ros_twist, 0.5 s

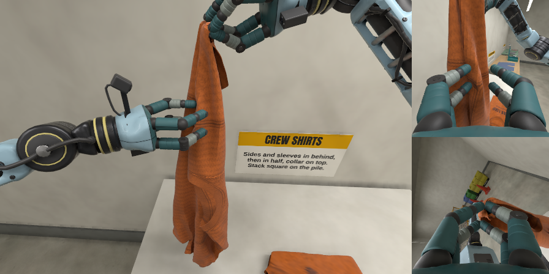R 490 12 1660, -8 96 -26, 52 -18 -84, 0, tips 19 0 129, 19 14 130, -19 4 127, -19 -5 127. L 463 43 1506, 45 -89 0, -89 -45 -1, 32, tips 19 24 131, 19 -23 131, -19 -23 131, -19 24 131. Base. Head 3 32. Camera 145 6 1663, 85 4 -53, 5 -100 0

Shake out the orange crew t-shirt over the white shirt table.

right_twist: {linear: {x: 0.000, y: 0.001, z: 0.000}, angular: {x: 0.00, y: 0.00, z: 0.00}}
right_gripper: {position: 0.000}
right_thumb: {thumb_x: 0.000, thumb_y: 0.000, thumb_z: 0.000}
right_index: {index_x: 0.000, index_y: 0.000, index_z: 0.000}
right_middle: {middle_x: 0.000, middle_y: 0.000, middle_z: 0.000}
right_ring: {ring_x: 0.000, ring_y: 0.000, ring_z: 0.000}
left_twist: {linear: {x: 0.001, y: -0.012, z: 0.000}, angular: {x: -0.01, y: 0.00, z: 0.30}}
left_gripper: {position: 0.032}
left_thumb: {thumb_x: 0.000, thumb_y: 0.000, thumb_z: 0.000}
left_index: {index_x: 0.000, index_y: 0.000, index_z: 0.000}
left_middle: {middle_x: 0.000, middle_y: 0.000, middle_z: 0.000}
left_ring: {ring_x: 0.000, ring_y: 0.000, ring_z: 0.000}
cmd_vel: {linear: {x: 0.000, y: 0.000}, angular: {z: 0.000}}
head: {pan: 0.00, tilt: 0.00}
